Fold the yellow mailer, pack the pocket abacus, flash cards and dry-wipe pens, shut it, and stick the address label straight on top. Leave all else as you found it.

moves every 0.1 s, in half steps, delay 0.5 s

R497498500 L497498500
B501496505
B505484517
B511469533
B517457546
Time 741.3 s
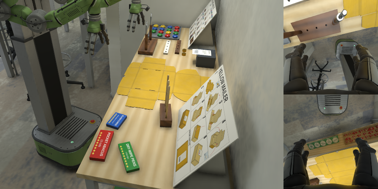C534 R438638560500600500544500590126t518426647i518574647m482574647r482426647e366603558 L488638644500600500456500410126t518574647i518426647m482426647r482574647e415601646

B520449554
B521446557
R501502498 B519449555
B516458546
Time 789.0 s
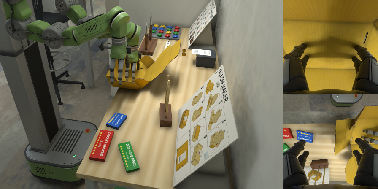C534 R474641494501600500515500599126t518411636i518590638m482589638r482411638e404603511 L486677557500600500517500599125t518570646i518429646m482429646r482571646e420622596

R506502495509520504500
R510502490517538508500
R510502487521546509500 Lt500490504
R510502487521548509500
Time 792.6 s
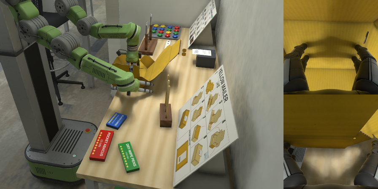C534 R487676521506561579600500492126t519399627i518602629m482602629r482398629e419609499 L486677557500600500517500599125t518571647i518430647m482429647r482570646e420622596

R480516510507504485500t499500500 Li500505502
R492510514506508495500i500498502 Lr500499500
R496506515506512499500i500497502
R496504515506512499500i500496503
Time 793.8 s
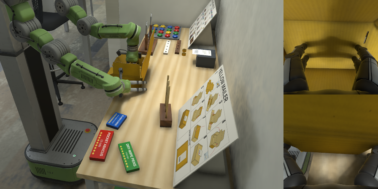C534 R479679527521552583598488483126t518399627i518603628m482602629r482398629e401619505 L486677557500600500517500599125t518571647i518430647m482429646r482571646e420622596

R506484505505498504500i500501500 Li500503502
hold
Ri500499501 Lm500501501
hold
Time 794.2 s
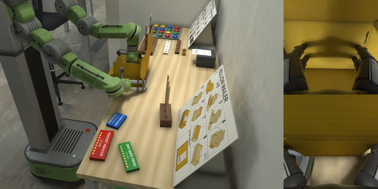C534 R479675528517547587598497483126t518399627i518600630m482602629r482398629e404617503 L486677557500600500517500599125t518571647i518430646m482429646r482571646e420622596

Rm500497502r500503502
Ri500499501m500490506r500510506
R504502501m500487508r500513508
R504504501500500500500m500489507r500513508 Li500502501
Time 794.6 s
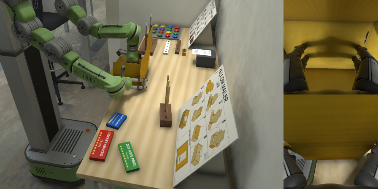C534 R479673529515544589599500483126t518399627i518603628m482602629r482398629e406616502 L486677557500600500517500599125t518571647i518430647m482429647r482571647e420622596

R504506501m500490507r500511508
R503506500502498501500m500489507r500512508
R503506500t500501501i500497502m500497501r500501500
R503508500t500510507i500484512m500481508r500517507
R503510500500500500500t500519512i500469518m500462511r500536510
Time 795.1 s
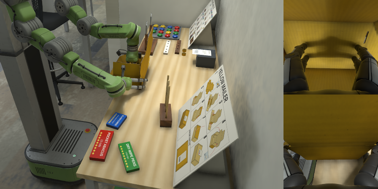C534 R479673528515544589599500483126t519399627i518604627m482590637r482410637e406616502 L486677557500600500517500599125t518571647i518430647m482429647r482571647e420622596

Rt500525513i500458520m500449511r500550510
R499510504t500520509i500461516m500452509 Lm500501500
R498512503t500515506i500466513m500453508r500549509 Li500501501
Rm500452508r500550509
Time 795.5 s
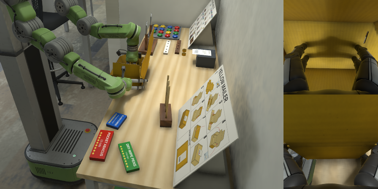C534 R480674528515543589599500484126t519401629i518601630m482586639r482415640e407616502 L486677557500600500517500599125t518571647i518430647m482429647r482571647e420622596

Ri500469512r500548509
hold
L494530505t499495502
Rr500549509 L495498504i500501500
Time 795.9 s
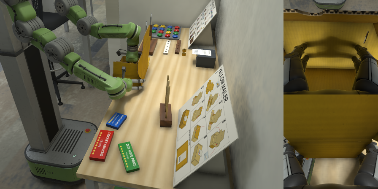C534 R480673527515542589599499483126t519416638i518586639m482579642r482417641e408616501 L486677557500600500517500599125t518571647i518430647m482429647r482571647e420622596

L495458504
Rt500514506i500467512m500454508r500548510e499500502 L497420500e502484497
R495510506t499512505i500471511m500458507r500545510 L498402499498498499500t501503499i500499500r500501500e510474493
Rt499509504i500476510m500464507r500540510e503506500 L499402494t501504498
Rt500507504i500480509m500467508r500536510 L500404490500498500500m500499500
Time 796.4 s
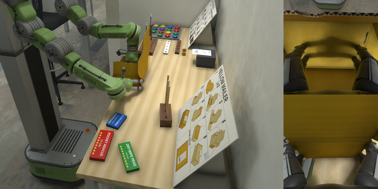C534 R481674527515542589599499483126t519416637i518585639m482578643r482416640e407616501 L485676558499600500517500599121t517567648i518430647m482429647r482570647e420622596

Rt500506503i500483508m500471507r500534510 L498406483t500502499
Rt500505503i500485507m500473507r500533510 L495408476
Ri500486507m500475507r500531510 L494418462
Rt500505503i500486507m500476507 L492432448m500501500
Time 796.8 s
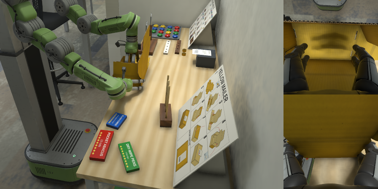C534 R481674527516542589599499483126t519415637i518585640m482578643r482416640e407616501 L485659557501600499516500599123t518569648i518430647m482430647r482571647e421616595

Rt500504503i500487507m500477507r500529510 L488460430
Rt500504502i500488506m500478506r500528509 L487490422
Rt500507503i500482508m500473507r500532510 L492524448
Rt500516506i500468511m500459507r500546510 L498546483
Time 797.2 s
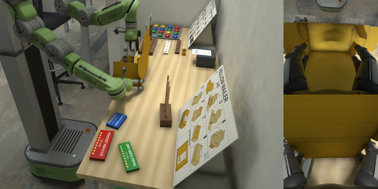C534 R481674527516542589599499483126t519414636i518586639m482578643r482415639e407616501 L484641551501600500515500599125t518571647i518430647m482429647r482571647e423604591

Rt500513506i500472511m500462508r500543511 L499558504
R494510508500498503500t500509505i500481509m500469508r500538511 L502554514
Rt500507503i500485507m500472507r500535510 L504538531
Rt500505503i500486507m500474507r500532510 L505524549
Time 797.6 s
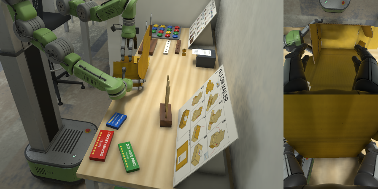C534 R481674527516542589599499483126t519414636i518586639m482578643r482415639e407616501 L482637537500600501515499599125t518571647i518430647m482430647r482571647e425599583

Rt500504503i500487507m500476507r500530510 L506518555
Rt500503502i500488506m500478506r500529509 L506526555
Ri500488506m500479506r500527509 L507534550i500501500
Rt500502501i500490505m500481506r500524509 L504542544i500503500
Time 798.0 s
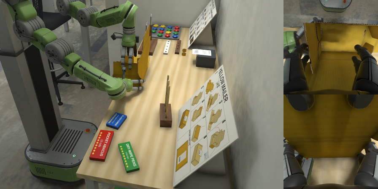C534 R481674527516542589599499483126t519415637i518585640m482578643r482415639e407616501 L483648541500600500515500599125t518571647i518429647m482430647r482571647e424606586

Rt500511505i500476510m500467508r500539511 L504550534i500504501m500504502
Rt500517507i500467512m500457508r500547511 L505550524i500505501m500505502
Rt500514506i500472511m500461508r500544511 L502534514i500505502
Rt500508504i500481508m500469507r500537510 L500514507i500505502m500505502
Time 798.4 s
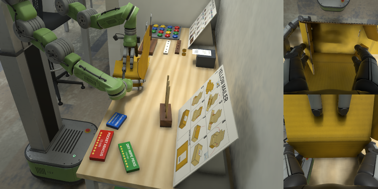C534 R481674527516542589599499483126t519414636i518586639m482578642r482415639e407616501 L484654551500600499515501599126t518571646i518426646m482426645r482571647e422611592

Rt500505503i500487507m500474507r500532510
Rt500503502i500490506m500478507r500528510 L499502502m500503501
Rt500502501i500491505m500480506r500526509
Rt500508504i500479509m500470507r500536510 L500506500
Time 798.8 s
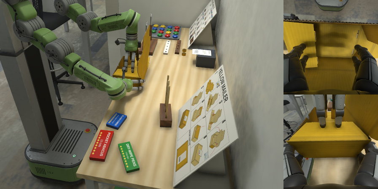C534 R481674527515542589599499483126t519415637i518584640m482578643r482416640e407616501 L485662555500600499515501599125t518571646i518429646m482429647r482571647e421616595

Rt500516507i500467512m500458508r500548511 L500516497i500501500m500501500
Rt500517507i500467511m500457507r500549510 L499526494
R494508508m500456507r500549510 L496532492m500498499
Rr500550510 L497532490i500500501
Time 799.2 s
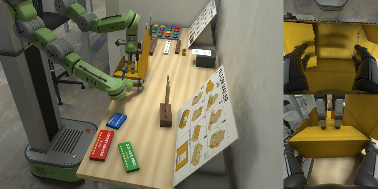C534 R481674527516542589599499483126t519414636i518587639m482578643r482415639e407616501 L485662555500600499515501599124t518571647i518431647m482431647r482571647e421616595

L497530488
Ri500471510 L497526485i500499500
L497522485m500499500
L495518486i500498499
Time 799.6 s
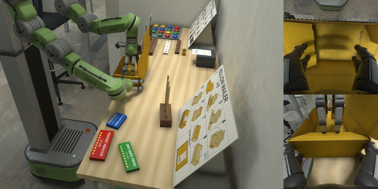C534 R481674527515542590599499483126t519416637i518583640m482578643r482416640e407616501 L485666553500600499515501599124t518571647i518431647m482432647r482571647e420617594

L495514486
L495512486i500497499m500498499
L495510484m500495498
L494508478i500491497m500492498
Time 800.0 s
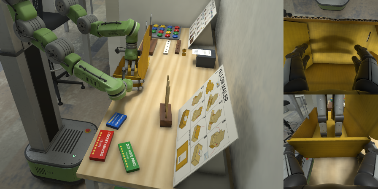C534 R481674527515542590599499483126t519416637i518582640m482578643r482416640e407616501 L484672550500600500515500599123t518571647i518432648m482431647r482571647e421619593

L495506474i500488496m500489497
L492506474i500483495m500485496
L494508478i500479494m500480494
Rt500514506i500469511m500455507r500549510 L495508486i500475493m500476493
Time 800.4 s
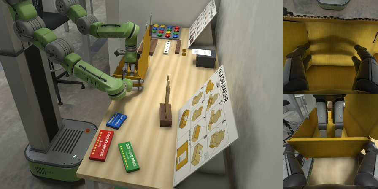C534 R481674527515542590599499483126t519416637i518583640m482578643r482416640e407616501 L484674548500600499515501599117t518571647i518438649m482437648r482571647e421619592

L496508495i500472491m500473491
L498506499502500494500i500470490m500471490
L498496496499504479500i500470488m500472489
L497482490495508464500i500474488m500475489
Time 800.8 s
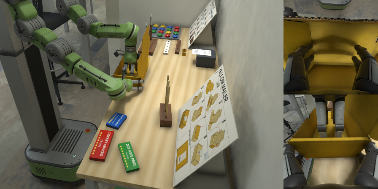C534 R481674527515542590599500483126t519416637i518583640m482578643r482416640e407616501 L484673546501600499516501599110t518571647i518444650m482444650r482571647e421618591

L499472489491512456500i500479490
L499468492490512454500i500486493
L499466492487512455500i500487494m500486493
L499464492484512455500i500490495m500487494
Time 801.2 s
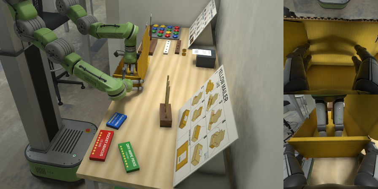C534 R481674527515542590599500483126t519416637i518583640m482577643r482416640e407616501 L484674546510600498518500598126t518571647i518425645m482425645r482571647e418620592

L497466490484514455500i500491495m500488494
L499466489483514457500i500493496m500488494
L499466489481514455500i500494496m500488494
L497470490484510462500i500494497
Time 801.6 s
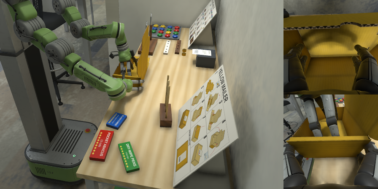C534 R481674527515542590599500483126t518416637i518583640m482577643r482416640e407616501 L485669546536593492525498597126t518571646i518422644m482425645r482571647e405628599

L498480493489506479500i500494497
Li500494498m500489495
L501494496i500493497m500506503
Lm500512505
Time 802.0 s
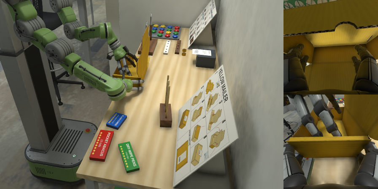C534 R480674527515542590599500483126t518416637i518583640m482577643r482416640e407616501 L486663545561577480533499594126t518571647i518424644m482428646r482571647e393633609

Rt500510505i500477509m500462507r500543510 L501496496i500492497m500511505
Rt500506503i500483508m500469507r500537510 L499496494
Rt500504503i500487507m500473507r500533510 L499498492
Rt500503502i500489506m500476507r500530510 L500498490
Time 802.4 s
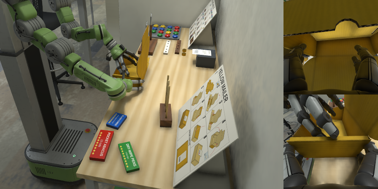C534 R480674527515542590599500484126t518416637i518583640m482577643r482416640e407616501 L486661544567570475536499593126t518571647i518429646m482421643r482571647e389634612

Rt500503502i500489506m500479507r500527510 L500502490
Rt500501501i500492505m500482506r500524509 L502508491498498499500i500488496
Rt500502501i500489506m500480506r500525509 L502514494i500487495
Rt500513506i500472511m500464508r500541511 L501516496i500485495
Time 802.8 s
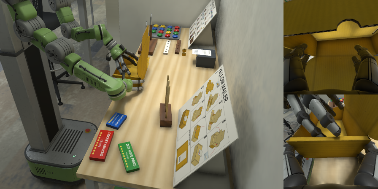C534 R480674527515542590599500484126t518415637i518585640m482578643r482416639e407616501 L485661544567570475536499593124t518571647i518431647m482429647r482571647e389634612

Rt500516507i500467512m500460508r500545511 L498518496497496500500i500484494
Rt500513506i500472511m500462508r500543511 L498522496i500483493
Rt501506503i500484508m500472507r500533510 L497526498499496502500i500482492m500501500
Rt501501501i500491505m500480506r500526509 L497530498502496501500i500480492
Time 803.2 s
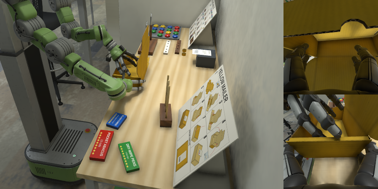C534 R480674527515542590599500483126t518413636i518588639m482579642r482415639e407616501 L485663543567569474536500593121t518571647i518434648m482429647r482571647e389635612

Rt501499500i500495503m500485505r500521508 L497532498503494502500i500479491m500502501
Rt500501501i500491505m500484506 L494532498502492504500i500478491m500504502
Rt500512505i500474511m500467508r500537510 L492532501501490506500i500478491
Rt500518508i500463513m500457508r500546510 L490532500501488506500i500477490m500507503
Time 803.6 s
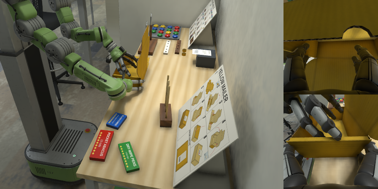C534 R480674527515542590599500484126t518415637i518586639m482578643r482416640e408616500 L485664543568568472535505594119t518571647i518435648m482427646r482571647e389635613

Rt500517507i500463513m500456508r500547510 L491532498504490505500i500476490m500509503
Rm500455508r500547510 Li500475489m500510504
Ri500467511m500455507 Li500473488m500511504
Rt501510505i500475510m500463508r500540510 Li500472488m500513505
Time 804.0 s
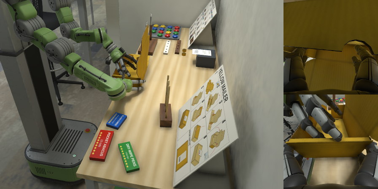C534 R480674527515542590599500484126t518414636i518587638m482579642r482416640e408616500 L485666543568568471531510595120t518571647i518434648m482424645r482571647e388635614

Rt501506503i500483508m500471507r500532509 Li500471487m500514505
Rt500512505i500473510m500461507r500542510 Lt500495500i500492496m500513503r500496500
Rt500515506i500467511m500457507r500546510 Lt500490500i500504498m500516502r500490500
Rm500456507r500547510 Lt500489500i500507498m500517502r500489500
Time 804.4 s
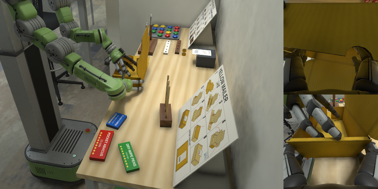C534 R480674527515542590599500484126t518416637i518584640m482578643r482416640e408616500 L484667543568568471527515595119t518571647i518435648m482424644r482571647e387635614

Rr500548510 Lt500491500i500501499m500518503r500489500
Rt500515506 Lt500494500i500502499m500513503r500496500
Rm500456507 Lm500513503r500496500
Lt500503500
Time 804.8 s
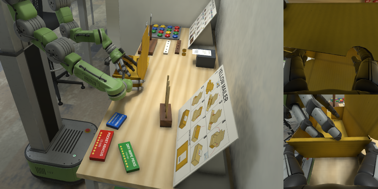C534 R480674527515542590599500484126t518416637i518583640m482578643r482416640e408616500 L484667543567567470527515595110t518565647i518439648m482427644r482566647e387635614

Lt500501500m500513504
Lt500499500m500514504
hold
hold
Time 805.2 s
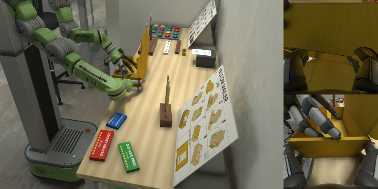C534 R480674527515542590599500484126t518417637i518582640m482578643r482416640e408616501 L484667542568567470527515595093t518556647i518447647m482430643r482556647e387635614

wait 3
Lt500498500i500504500m500515504r500495500
Lt500490500i500516500m500527505r500482500
Lt500481500i500528498m500541504r500470498
Lt500503500i500492500m500515504r500506500
L501522511516500502500i500483500m500516504
L505508514520504500500m500518504
L509490512525512497500m500521504
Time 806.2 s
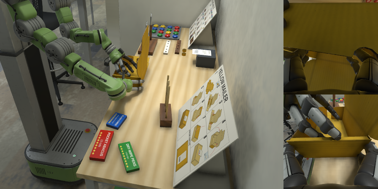C534 R480674527515542590599500484126t518417637i518582640m482578643r482416640e408616501 L484666542568567470527515595083t518552647i518453647m482430643r482549647e387635614

L513474510530518493500i500496499m500524503r500503499
L512454517526516495500i500496500m500525503
L510422533516506502500i500496499m500526502
L503416545504490511500i500498500m500509501
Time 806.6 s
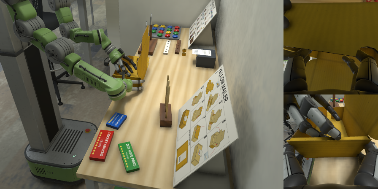C534 R480674527515542590599500484126t518417637i518582640m482578643r482416640e408616501 L484666542568568470529513595089t518554647i518449647m482432644r482552647e387635614

L499442544491466521500i500501500m500493500
Rt500515506i499471510 L496474542483446529500i500501500m500489499
L494488544479440534500m500491499e530486480
L492492547479440534500
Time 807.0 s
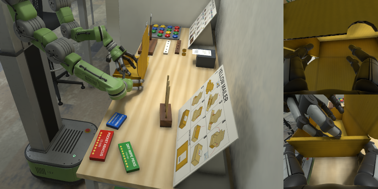C534 R481674528515542590599500484126t519417637i518581641m482577643r482416640e407616501 L486659544567570474539498592093t518555647i518445647m482451647r482555647e390634612

L494494548479438534500
L494494548477438533500
L495494549477438533500
L495498552480438533500
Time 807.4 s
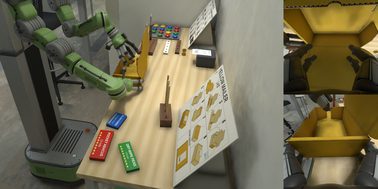C534 R481674528515542590599500484126t519417637i518581641m482577643r482416640e407616501 L485649555558580486507512599094t518555647i518445647m482447647r482555646e395630608

L500502556483438532500
L507508560485438529500
L516514568488436526500
L520520573491434526500
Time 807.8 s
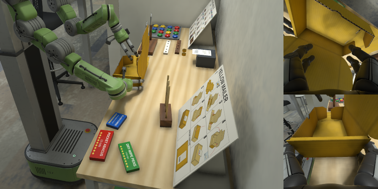C534 R481674528515542590599500484126t519417637i518581641m482577643r482416640e407616501 L484648565542591494461524589094t518555647i518445647m482445647r482555646e400625607

L521522574492434527500
L520528566493442522500
Ri500472510r500549510 L516544548495458516500
Re500500500 L514562528497474510500e518520506
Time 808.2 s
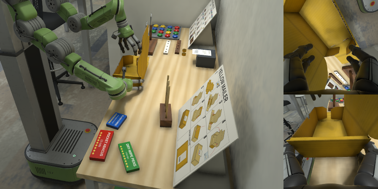C534 R481674528515542590599500484126t519417637i518581641m482577643r482416640e407616501 L484649576525597498425521563094t518555647i518445647m482445647r482555646e405619608

L513576510
L508568493
L499538472500500497500
L492510454
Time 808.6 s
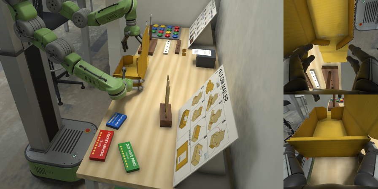C534 R481674528515542590599500484126t519417637i518581641m482577643r482416640e407616501 L488655590508600499403508524094t518555647i518445647m482445647r482555646e412615610

L490500447
L490500444
L491500440
L491498443t501502499
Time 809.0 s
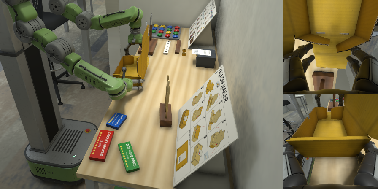C534 R481674528515542590599500484126t519417637i518582641m482577643r482416640e407616501 L490669591504600499401504516094t518555647i518445647m482445647r482555646e414620610

L492498448i500496499
L494498468i500494499
L501500511t500504499i500491499
L507498550i500490499
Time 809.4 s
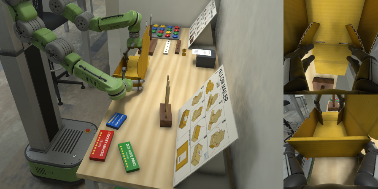C534 R480674527515542590599500483126t519417637i518582640m482578643r482416640e407616501 L489670581505600499401505515089t518554647i518448647m482445647r482555646e414619606

L510498573t500505500i500489499
L510498579t500504500i500491498
L512498577i500494498
L509498564t500501500i500496499
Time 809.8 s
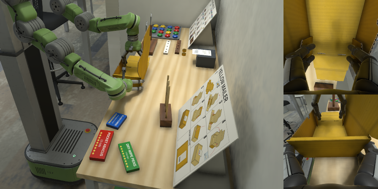C534 R481674527515542590599500483126t519417637i518582640m482578643r482416640e407616501 L488670573505600499401505515084t519552647i518451647m482445647r482554647e414618604

L503500535t500498500i500503500
L500500510i500505501
hold
Rt500515507i500473510r500550510
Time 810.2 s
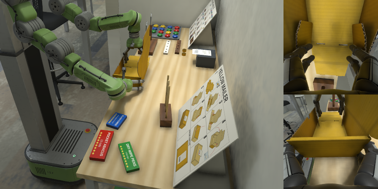C534 R481674527515542590599500483126t519417637i518582641m482578643r482416640e407616501 L490669589505600498401506516101t519557646i518441646m482445647r482555646e413619610

hold
Li500501500
L498498503
hold
